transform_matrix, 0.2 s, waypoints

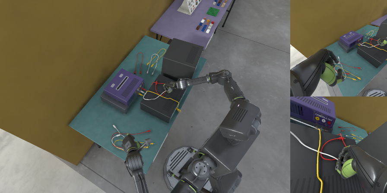R 580 -200 117, -1 14 -99, 98 -19 -4, 0, tips 19 48 105, 20 61 107, 6 43 70, -10 40 63, -21 39 57. L 378 334 419, 1 -42 -91, -100 0 -1, 11, tips 18 -28 106, 17 -66 108, 7 -43 74, -10 -40 66, -21 -40 59. Base. Camera 138 497 1391, 37 -36 -86, -70 -71 0
right matrix: 0.189 0.982 -0.009 0.580 0.972 -0.185 0.142 -0.200 0.137 -0.036 -0.990 0.117; gripper: 0.000; thumb: 0.019 0.048 0.105; index: 0.020 0.061 0.107; middle: 0.006 0.043 0.070; ring: -0.010 0.040 0.063; little: -0.021 0.039 0.057
left matrix: -0.004 -1.000 0.005 0.378 -0.906 0.001 -0.424 0.334 0.424 -0.006 -0.906 0.419; gripper: 0.011; thumb: 0.018 -0.028 0.106; index: 0.017 -0.066 0.108; middle: 0.007 -0.043 0.074; ring: -0.010 -0.040 0.066; little: -0.021 -0.040 0.059
base: 0.000 0.000 0.000

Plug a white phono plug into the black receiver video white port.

right matrix: 0.185 0.983 -0.016 0.578 0.973 -0.181 0.142 -0.198 0.137 -0.042 -0.990 0.115; thumb: 0.021 0.063 0.094; index: 0.021 0.045 0.098; middle: 0.006 0.043 0.068; ring: -0.010 0.041 0.060; little: -0.020 0.040 0.055
left matrix: -0.004 -1.000 0.005 0.379 -0.906 0.001 -0.424 0.334 0.424 -0.006 -0.906 0.419; index: 0.017 -0.066 0.107; little: -0.022 -0.040 0.059
